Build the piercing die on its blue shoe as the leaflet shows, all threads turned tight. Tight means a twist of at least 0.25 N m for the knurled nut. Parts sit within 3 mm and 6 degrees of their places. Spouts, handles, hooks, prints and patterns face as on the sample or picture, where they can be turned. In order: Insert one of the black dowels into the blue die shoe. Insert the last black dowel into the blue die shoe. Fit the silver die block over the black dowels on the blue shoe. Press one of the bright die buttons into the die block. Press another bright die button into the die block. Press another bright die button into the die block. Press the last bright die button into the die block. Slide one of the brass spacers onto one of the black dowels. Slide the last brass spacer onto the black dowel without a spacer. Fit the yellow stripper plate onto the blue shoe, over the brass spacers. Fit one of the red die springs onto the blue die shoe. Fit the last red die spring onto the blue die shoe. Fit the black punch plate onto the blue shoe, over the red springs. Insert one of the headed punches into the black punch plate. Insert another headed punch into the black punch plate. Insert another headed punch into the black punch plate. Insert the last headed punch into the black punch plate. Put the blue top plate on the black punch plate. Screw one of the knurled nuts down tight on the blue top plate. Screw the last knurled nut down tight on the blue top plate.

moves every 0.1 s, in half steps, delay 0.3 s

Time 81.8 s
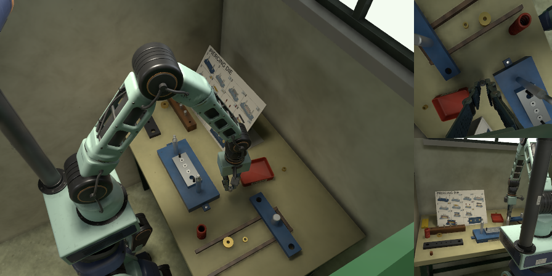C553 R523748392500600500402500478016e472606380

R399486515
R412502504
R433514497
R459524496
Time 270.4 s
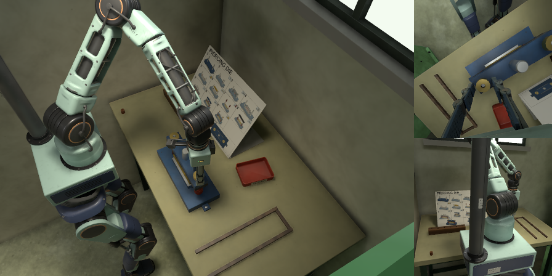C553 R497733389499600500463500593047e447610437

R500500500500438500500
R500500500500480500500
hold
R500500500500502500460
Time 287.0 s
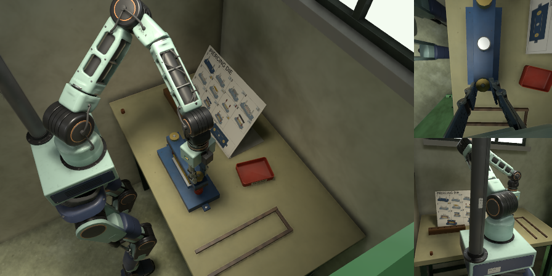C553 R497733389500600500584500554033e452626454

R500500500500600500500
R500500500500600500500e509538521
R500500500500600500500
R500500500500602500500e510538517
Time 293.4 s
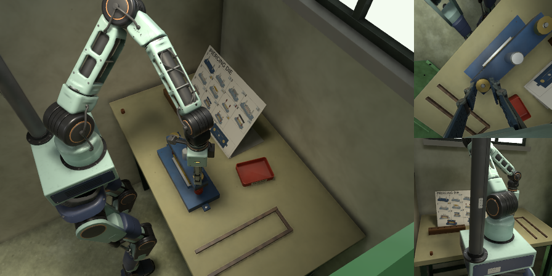C553 R497734389500600500526500597035e450619448

R500500500500606500500e513542531
R500500500500606500500
R500500500500604500500e513542526
R500500500500604500500
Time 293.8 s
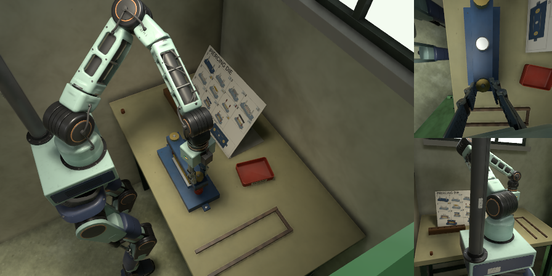C553 R497734389500600500587500549035e452628456

R498500499500604500500e511542522
R498500499500606500500
R498500499500604500500e510538517
R498500499500604500500
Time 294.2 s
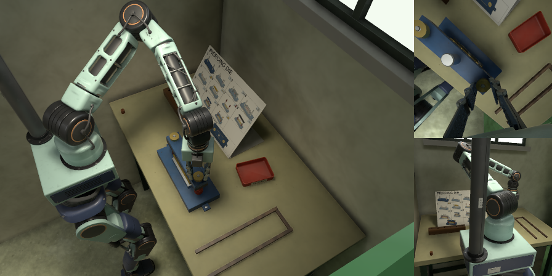C553 R497734389500600500598500482035e454634460

R498500499500604500500e508536513
R498500499500598500500
R498500499500558500500
R498500499500520500500
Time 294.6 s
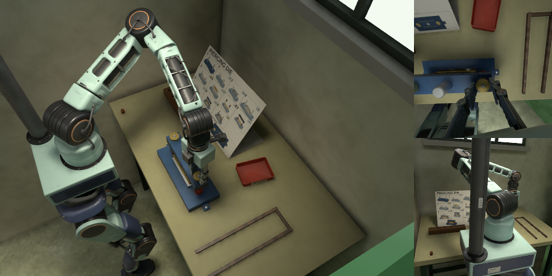C553 R497734389501600500547500412035e457645465

hold
hold
R497500500500534500500e502512504
R497500500500564500500
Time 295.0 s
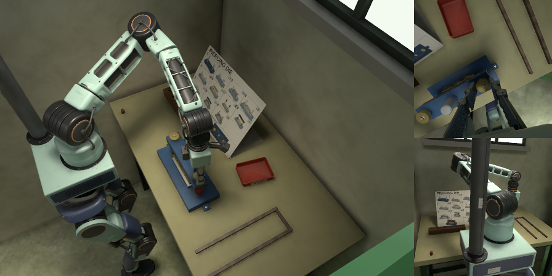C553 R497734389501600500522500403035e457647465

R497500500500548500500
hold
hold
hold
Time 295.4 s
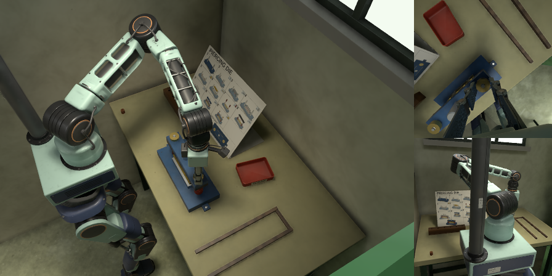C553 R497734389501600500494500400035e458649466

R499500502500504500511
hold
hold
hold
R501500498
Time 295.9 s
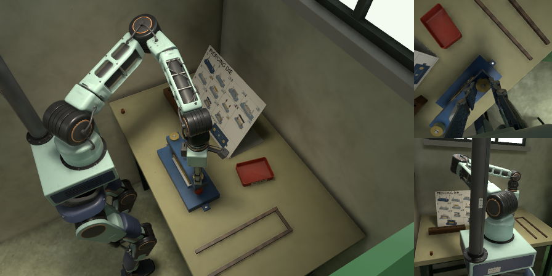C553 R497734389501600500493500400037e457649466

hold
hold
hold
R500486500e499502502
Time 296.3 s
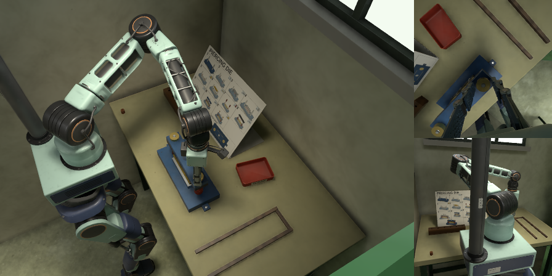C553 R497734389501600500492500400046e458649466

R500472500
R500456500
R498438499
R498418499e485468494
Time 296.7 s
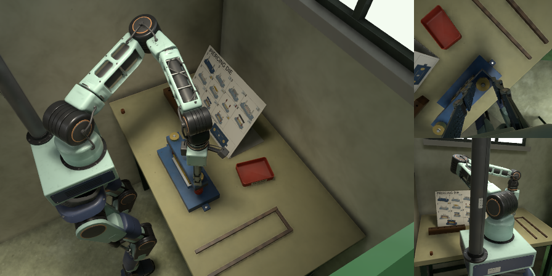C553 R497731389501600500492500400046e457649466

R500406500499500502540e485468494
R500416500500500503540e486466492
R500430500502500501540e490472490
R501450498500500500540
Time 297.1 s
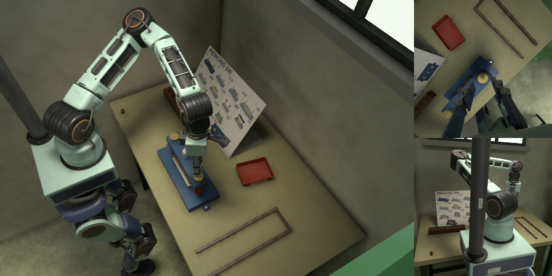C553 R497714389501600500492500400048e453642466

R500468500500500500540
R500484500500500500540
R500494500500500500540
hold
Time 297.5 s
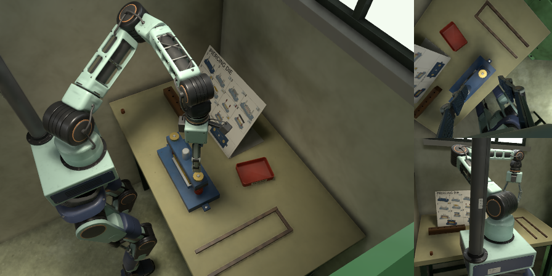C553 R497702389501600500492500400098e451637464

hold
hold
hold
hold
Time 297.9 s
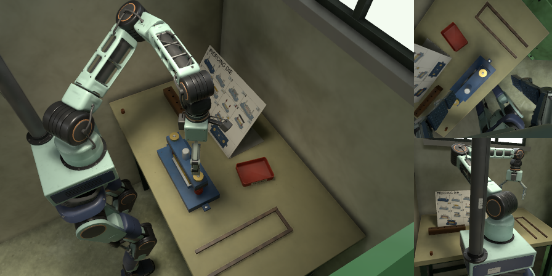C553 R497701389501600500492500400138e451637464

hold
hold
hold
hold
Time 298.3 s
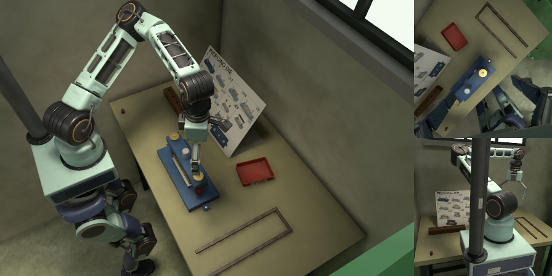C553 R497701389501600500492500400138e451637464

hold
hold
hold
hold
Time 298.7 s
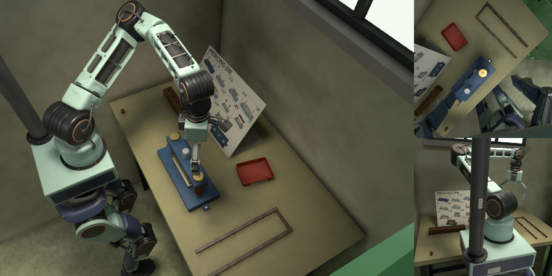C553 R497701389501600500492500400138e451637464

done
